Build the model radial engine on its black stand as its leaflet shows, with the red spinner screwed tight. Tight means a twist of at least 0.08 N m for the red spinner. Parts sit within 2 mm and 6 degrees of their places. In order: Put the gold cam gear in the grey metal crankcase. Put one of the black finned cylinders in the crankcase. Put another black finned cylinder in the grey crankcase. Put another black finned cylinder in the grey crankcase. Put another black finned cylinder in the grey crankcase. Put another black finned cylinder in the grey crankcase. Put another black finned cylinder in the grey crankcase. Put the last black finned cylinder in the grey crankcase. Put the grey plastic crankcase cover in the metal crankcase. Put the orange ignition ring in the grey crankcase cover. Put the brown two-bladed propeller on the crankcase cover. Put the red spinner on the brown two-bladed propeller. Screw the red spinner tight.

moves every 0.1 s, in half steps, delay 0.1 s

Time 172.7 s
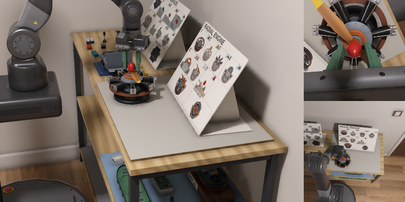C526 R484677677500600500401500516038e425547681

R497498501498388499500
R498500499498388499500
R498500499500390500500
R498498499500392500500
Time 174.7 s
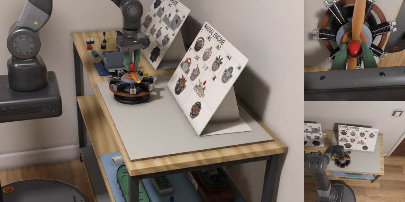C526 R483677677500600500405500470027e425547681

R499498502500612500500
R499498502500612500500
R499498502501612498500
R499498502501612498500
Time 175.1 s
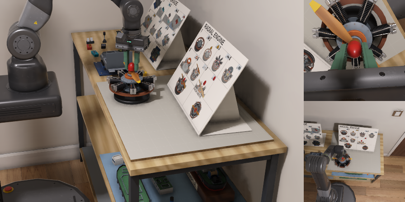C526 R483677677500600500415500552027e425547681

R499498502501612498500
R499498502501612498500
R500498500501612498500
R500498500500612500500
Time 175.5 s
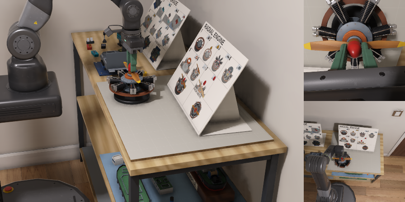C526 R483677677500600500484500599027e425547681

R500498500500612500500
R500498500501612498500
R500498500501612498500
R500498500500612500500
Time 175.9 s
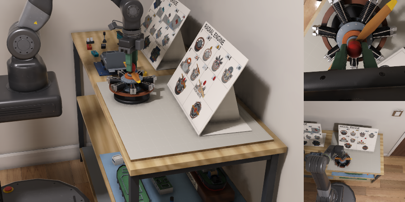C526 R483677677500600500564500576027e425547681

R500498500501612498500
R500498500501612498500
R498498499500610500500
R498498499501610498500
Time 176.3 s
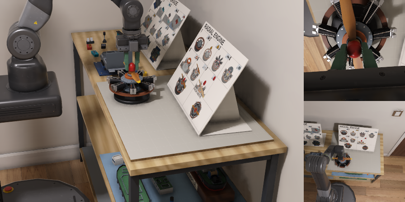C526 R483677677500600500599500512027e425547681

R498498499501612498500
R498498499500610500500
R498498499500592500500
R498498499500570500511
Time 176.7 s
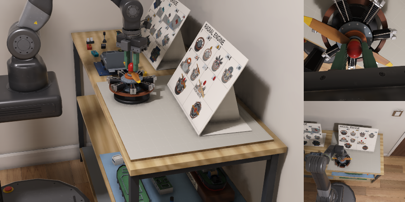C526 R483678677500600500569500427027e425547681

R498498499500540500500
hold
R498498499500502500500
hold
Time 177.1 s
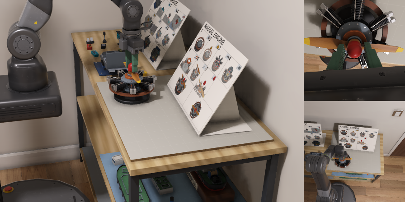C526 R483677677500600500548500412038e425547681

hold
R499500502500470500500
R499500502500440500500
R497498501500416500500
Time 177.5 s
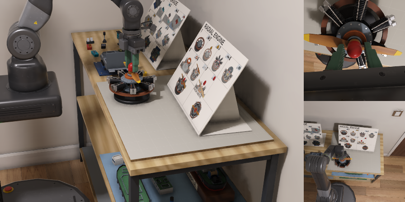C526 R484678677500600500561500421038e425547681

R498498499500396500500
R498498499500390500500
R498500499500390500500
R497500501500388500500
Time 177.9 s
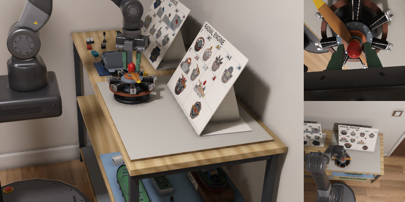C526 R483677677500600500599500486038e425547681

R499500502500388500500
R500498500500388500500
R498498499500388500500
R498498499500388500500
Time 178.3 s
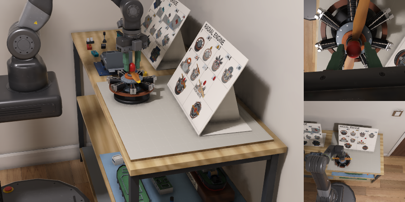C526 R483677677500600500567500574038e425547681

R498500499500388500500
R498500499500390500500
R498500499500390500500
R500498500500388500500
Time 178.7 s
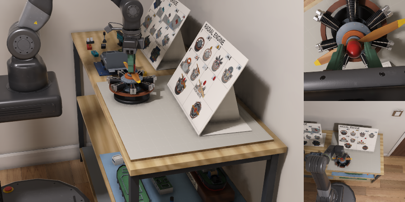C526 R483677677500600500499500600038e425547681

R500498500498388499500
R498498499498388499500
R497500501500388500500
R498500499500388500500
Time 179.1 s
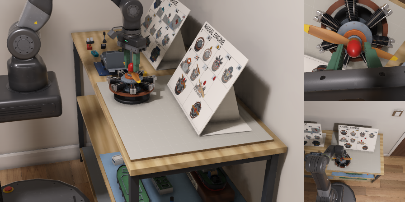C526 R483677677500600500423500564038e425547681

R498498499500390500500
R498498499500390500500
R500500500500388500500
R500500500500388500500
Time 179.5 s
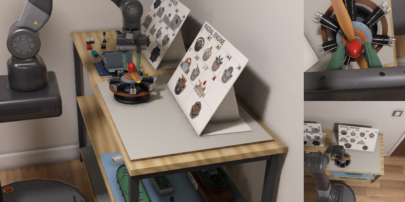C526 R483677677500600500401500485038e425547681

R497498501500388500500
R497498501500388500500
R498500499500392500500
R498500499500408500500
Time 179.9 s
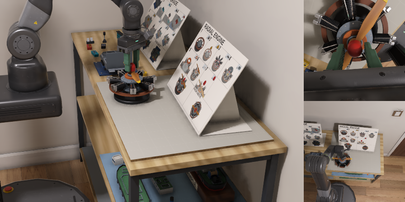C526 R483677677500600500456500410038e425547681

R498498499500430500482
R498498499501460498500
hold
hold
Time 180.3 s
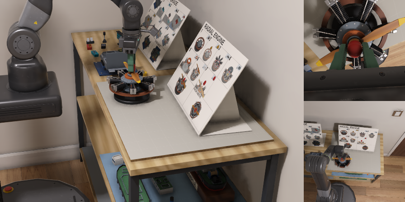C526 R483677677500600500488500401027e425547681

R499500502500506500500
R499500502500528500500
R499500502500558500500
R499500502500586500504
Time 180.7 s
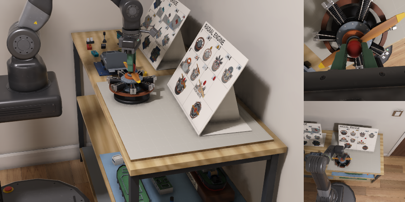C526 R483677677500600500467500406027e425547681

R499500502500604500500
R499500502500612500500
R499500502500612500500
R499500502500612500500
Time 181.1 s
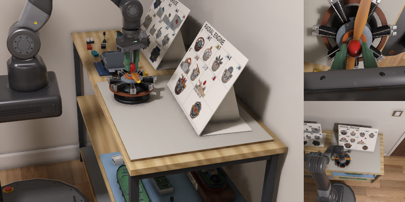C526 R483677677500600500413500450027e425547681

R499500502500614500500
R499500502500614500500
R499500502501614498500
R499500502501614498500
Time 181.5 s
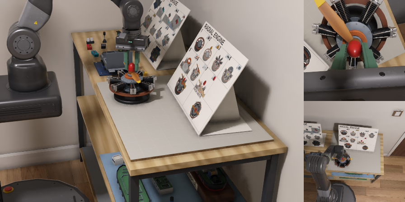C526 R483677677500600499406500533027e425547681

R499500502500614500500
R499500502500612500500
R499500502501612498500
R499500502501614498500
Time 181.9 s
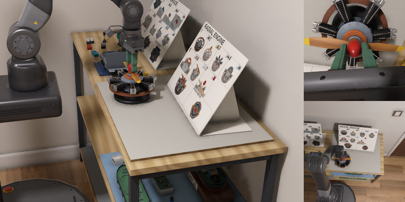C526 R483678677500600499463500593027e425547682

R499498502501614498500
R499498502501614498500
R499498502501614498500
R499498502503614499500
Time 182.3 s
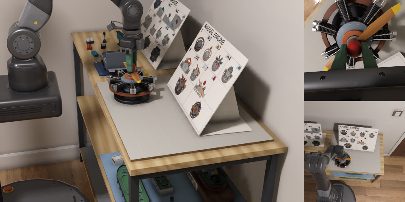C526 R483678677500600499556500583027e425547682

R499498502503614499500
R499498502501612498500
R499498502501612498500
R499498502501612498500
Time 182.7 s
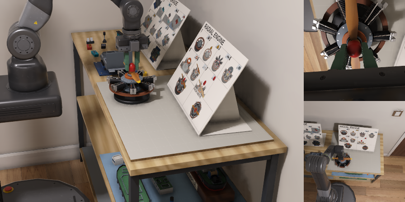C526 R483678677500600499597500523027e425547682

R499498502501612498500
R499498502501614498500
R499498502501612498500
R498500499501594498500
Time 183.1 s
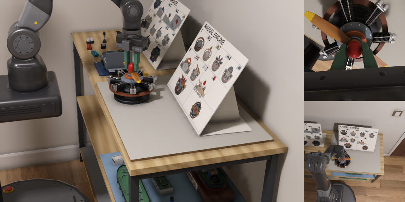C526 R484678677500600500581500442028e425547682

R498500499500572500500
R497500501500542500500
hold
hold
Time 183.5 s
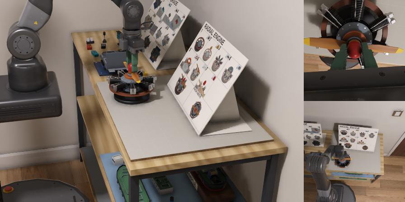C526 R484678677500600500548500412027e425547682

R496500501500502500514
hold
hold
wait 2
R500498500
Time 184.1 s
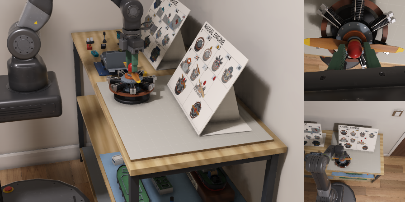C526 R483678677500600500548500412041e425547682

R500498500
hold
hold
R498482499
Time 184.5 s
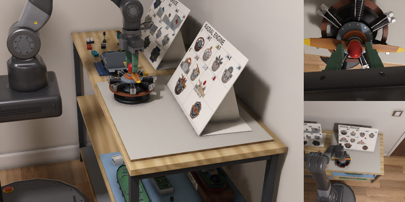C526 R483678677500600500547500412041e425547682

R498464499
R496458501501500498500
R494458500502500494500
R485464501508500484500
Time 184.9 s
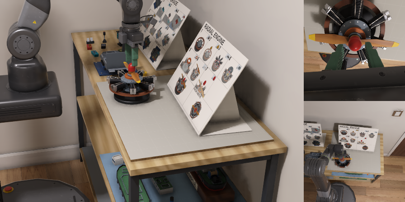C526 R483669677502600500548499412041e417544680

R474470501516500474500
R465472502519500464500
R460472505524498458500
R458474504524498458500
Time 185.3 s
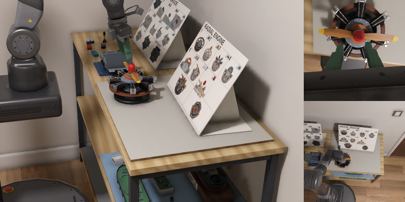C526 R476663678528595515548500412041e396540675

R463478504521500461500
R473482503515500469500
R482488502511500481500
R493494502505500491500
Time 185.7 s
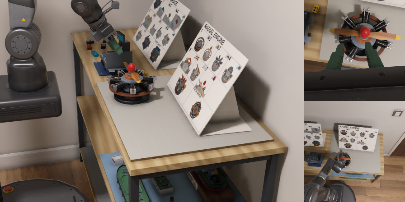C526 R470659678549583526548499412041e380539673

hold
R500500500500500500500
R500500500
hold
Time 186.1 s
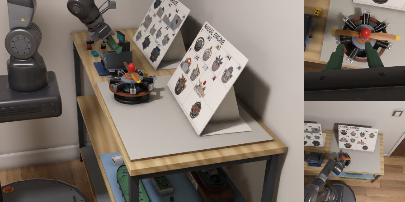C526 R470659678550582526547499412041e380540673

hold
hold
hold
hold
